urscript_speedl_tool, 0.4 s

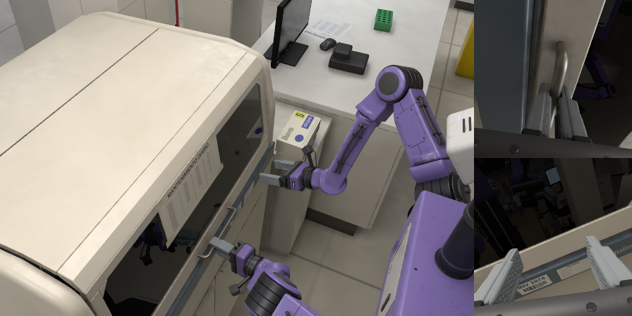R 156 1014 988, -79 35 50, 57 14 81, 80. L -13 1102 765, -81 10 58, -8 -100 5, 12. Camera 1132, 3 70 72, 100 -5 0

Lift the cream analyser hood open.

speedl(in_tool([-0.175, -0.075, 0.003, 0.44, 0.23, -0.39]), a=5) # right
rq_move(38) # right
speedl(in_tool([-0.016, 0.104, -0.080, 0.10, 0.00, -0.03]), a=5) # left
rq_move(255) # left
